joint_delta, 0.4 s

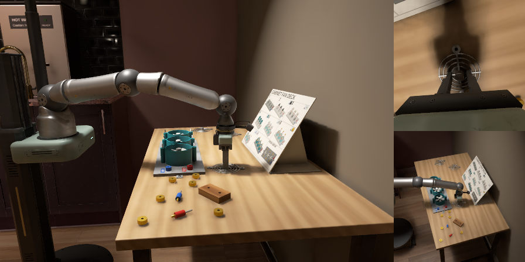R joints 26 75 26 37 -27 71 2, 731 -223 18, 0 0 -100, -19 -98 0, 34. Torso joints 532. Camera 559 -1179 374, 7 97 -23, 100 -7 -2

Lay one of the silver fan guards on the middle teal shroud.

R499503500495500502499466
